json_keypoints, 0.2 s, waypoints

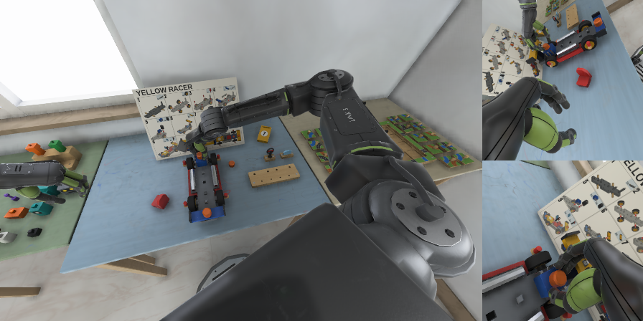R 520 -122 111, -1 -1 -100, 95 30 -1, 31, tips 17 25 124, 25 71 126, 7 71 125, -10 42 57, -22 42 52. L 504 251 179, 0 1 -100, -2 100 1, 33, tips 16 -23 124, 24 -70 126, 6 -71 125, -10 -41 66, -21 -39 59. Base. Camera 87 -40 588, 53 -33 -78, -53 -85 0
{"right": {"points": [520.3, -120.4, 231.2, 495.0, -129.3, 111.4, 544.1, -113.9, 111.0], "thumb": [16.9, 24.5, 123.8], "index": [24.7, 70.6, 125.5], "middle": [6.6, 71.4, 125.1], "ring": [-9.9, 42.5, 56.8], "little": [-22.1, 41.6, 51.7]}, "left": {"points": [504.2, 250.3, 298.9, 503.8, 277.6, 179.1, 504.9, 224.9, 178.7], "thumb": [15.5, -22.9, 124.4], "index": [24.0, -70.3, 125.6], "middle": [5.9, -70.7, 125.5], "ring": [-9.8, -40.6, 65.8], "little": [-21.4, -39.3, 59.4]}, "base": [0.0, 0.0, 0.000]}

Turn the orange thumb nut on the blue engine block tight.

{"right": {"points": [521.9, -122.5, 232.1, 499.9, -137.2, 112.3, 541.9, -107.9, 111.9], "thumb": [17.0, 24.3, 123.8], "index": [24.7, 70.1, 125.5], "middle": [6.8, 71.3, 124.8], "ring": [-9.9, 42.5, 58.8], "little": [-22.1, 40.6, 52.5]}, "left": {"points": [504.2, 250.4, 298.8, 503.8, 277.5, 179.0, 504.8, 225.1, 178.7], "thumb": [15.6, -23.1, 124.4], "little": [-20.8, -39.4, 58.8]}, "base": [0.1, 0.1, 0.000]}
